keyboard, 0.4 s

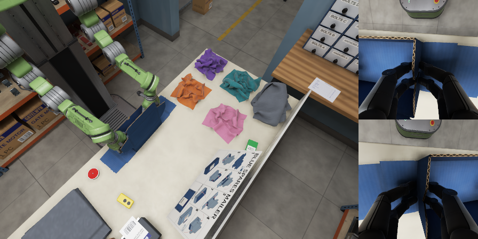R -305 983 357, 12 98 16, 59 -20 78, 9, tips 18 -12 146, 18 12 147, -18 15 147, -18 -9 145. L -177 976 528, -10 98 -14, 59 17 78, 0, tips 18 6 146, 18 -8 146, -18 -8 144, -18 6 144. Base. Camera 1806, -2 89 45, 100 2 0

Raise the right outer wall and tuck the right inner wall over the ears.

R> r18 k7 j5 z22 thumb 0 -3 1 index 0 3 0 middle 0 2 0 ring 0 -5 0 L> a2 f10 s3 k9 j7
